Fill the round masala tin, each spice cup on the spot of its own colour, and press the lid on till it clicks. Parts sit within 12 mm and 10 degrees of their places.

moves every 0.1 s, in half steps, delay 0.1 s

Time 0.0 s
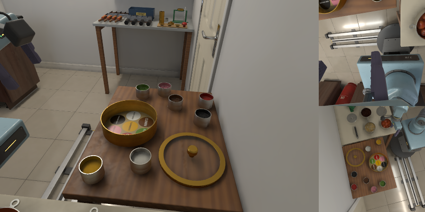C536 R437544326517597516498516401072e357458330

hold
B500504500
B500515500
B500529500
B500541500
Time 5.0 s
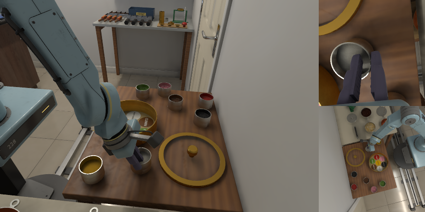C536 R491602329541591496490500400014e428487337

hold
hold
hold
hold
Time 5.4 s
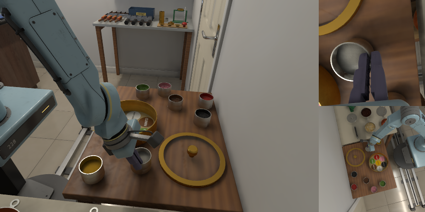C536 R491602329541591496490500400004e428487337

hold
hold
hold
R500476500
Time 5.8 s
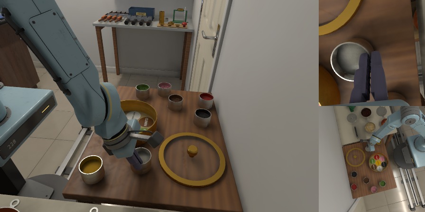C536 R491602329541591496490500400003e428487338

R500448500
R500426506500496500500
R498420518500494500500
R493436542500492500500
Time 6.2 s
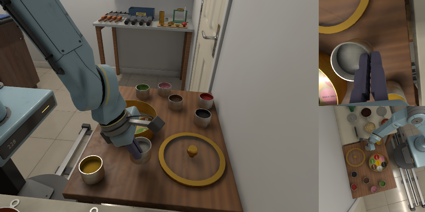C536 R491590330541591497492500400003e423481342

R488458570500492500500
R486482583500492500500
R486496589500490500500
R486502589500490500500
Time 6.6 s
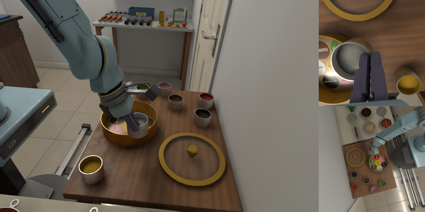C536 R488583345541591499499500400003e416474352

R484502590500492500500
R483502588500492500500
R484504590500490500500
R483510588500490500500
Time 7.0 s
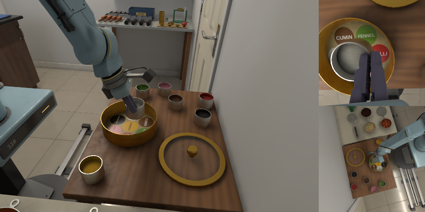C536 R484583365541591502505500400003e415472364

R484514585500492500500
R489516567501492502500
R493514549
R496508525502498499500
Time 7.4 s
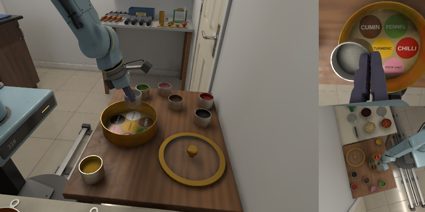C536 R481587381540591505512500401003e415473375

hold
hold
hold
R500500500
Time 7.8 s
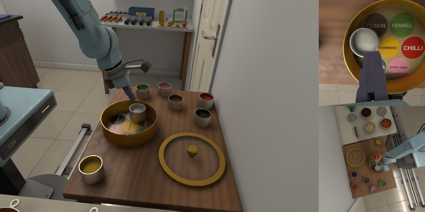C536 R481587383541591505512500401000e415473376

hold
R500500500500500500514
hold
hold
hold
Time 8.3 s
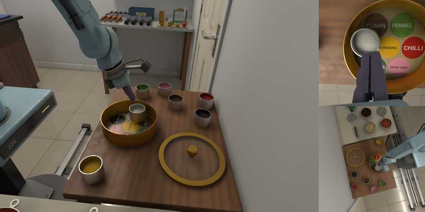C536 R481587383541591505512500401005e415473376

hold
R506514494
R516534486
R520546483
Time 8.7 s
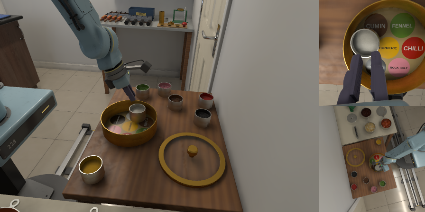C536 R481588383541591505512500401014e416474375

R516548484
R509546490
R505540496
R501526502500498500500
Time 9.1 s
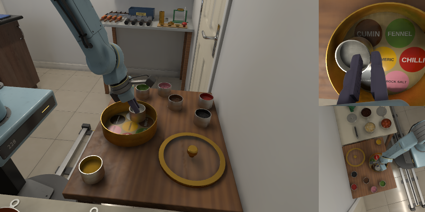C536 R485598380540591505512500401014e426480370

R499512504e509508490
hold
hold
hold
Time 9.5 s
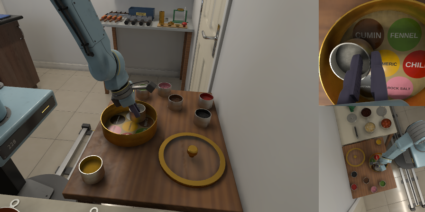C536 R485602380540591506513500401014e429483368

R500500500500500500486
hold
hold
hold
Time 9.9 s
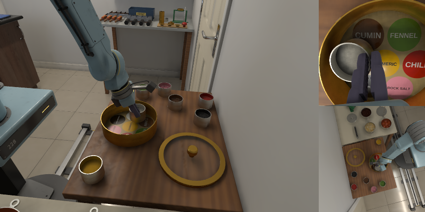C536 R485602380540591506513500401006e429483368

hold
hold
hold
hold
R496490501497500499500
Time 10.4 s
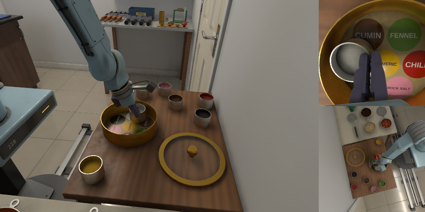C536 R485602380540591506513500401003e429483368

R493482504
R485484511497500499500
R478494516
R482504515
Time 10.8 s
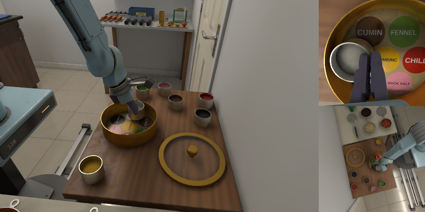C536 R484600381541591504513499401003e426481371

R488512508
R495514504
R499510503500500500510
R500506500500500500508
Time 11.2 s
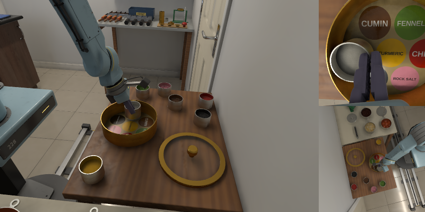C536 R480601384541591504513498401003e426481372

hold
hold
hold
hold
R499476498
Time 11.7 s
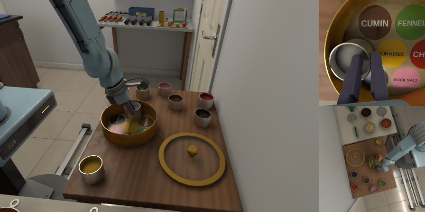C536 R480602384541591504513498401014e427482372

R505454496
R530448494500504500500
R559458493500506500500
R577474491501506497500
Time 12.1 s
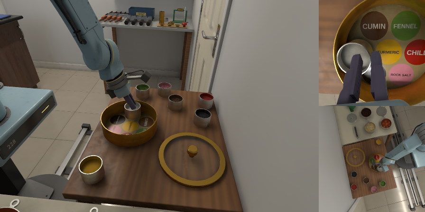C536 R483595383541591503512498401014e422478375

R583490489501506497500
R589500487501506497500
R588504492499506498500
R587504488499508498500e544544517
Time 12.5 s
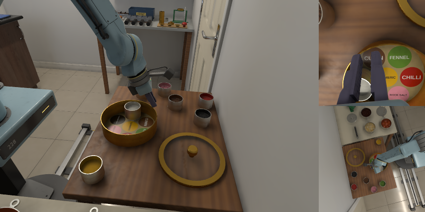C536 R501591381543590502507499400014e427483382

R587506490501508496500e544546511
R586504486501508496500
R588504492501506497500
R587504490501506497500
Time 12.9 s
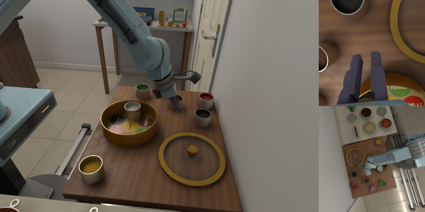C536 R520592378544590500501499400014e437494386

R583504489501506496500
R569504492501506496500
R552504493
R528502495
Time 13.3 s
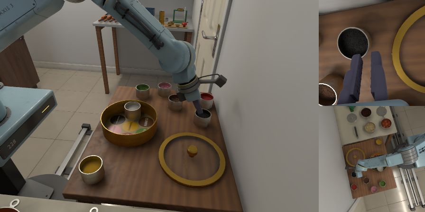C536 R538593377546589498497500400014e445507388

R509500497500502500500
hold
hold
R499520503
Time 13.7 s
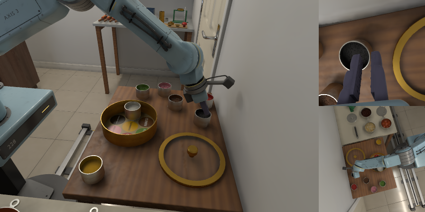C536 R542593376546589498495500400014e448510388

R499540504
R499546504
R499534504
R499520504
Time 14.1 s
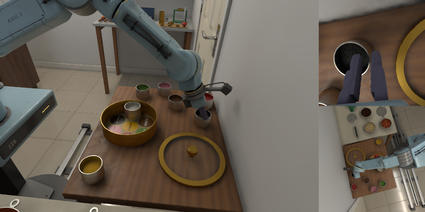C536 R542600377546589498495500400014e449513389

R500510506
hold
R501500502
R502500499500500500486
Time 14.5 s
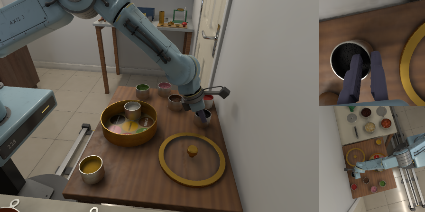C536 R542603378546589498495500400014e450515389

R500500500
hold
hold
hold
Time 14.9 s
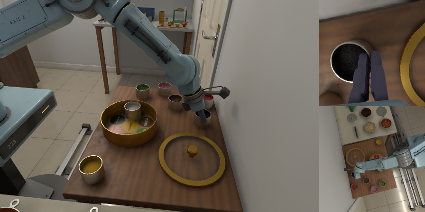C536 R542603378546589498495500400004e450515389

hold
hold
hold
R500474500
R498446501
